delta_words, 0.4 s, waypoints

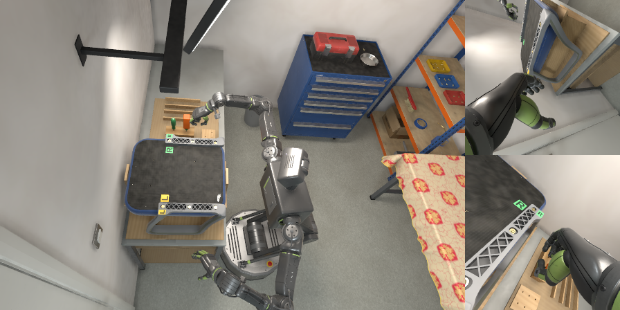R -11 1401 1064, 0 100 -7, -99 -1 -12, 8, tips 17 30 107, 17 64 108, 6 44 73, -10 41 64, -21 39 59. L 39 1381 266, -58 81 -9, 13 -1 -99, 73, tips 15 -3 125, 21 -91 126, 4 -91 125, -13 -91 122, -27 -92 108. Base. Camera 2486, 11 84 53, 99 -13 0

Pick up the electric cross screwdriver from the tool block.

R left 66 down 14 away 116 tipaway 3 cw 3 open 1t500499500i500500500m500500501r500499501l500500500 L right 0 close 1t500501500i500500500m500500500r500501500l500500500 B500500500
